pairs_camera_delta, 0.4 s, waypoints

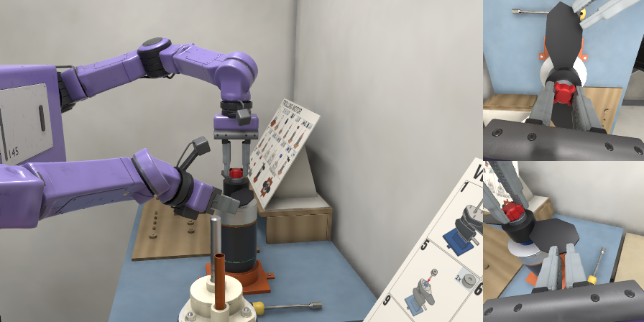R -25 88 830, 66 30 68, 66 20 -73, 12. L -12 19 925, 0 97 26, -100 -1 1, 30. Base. Camera 535, 0 -97 -26

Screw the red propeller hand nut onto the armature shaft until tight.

R: position x=+0 y=+0 z=+0 rotation rx=-0.1 ry=+0.2 rz=+0.2 grip=-1 | L: position x=+0 y=+0 z=+1 rotation rx=+0.2 ry=+48.4 rz=+12.7 grip=-30 | base forward=+0 left=+0 turn_left=+0.0
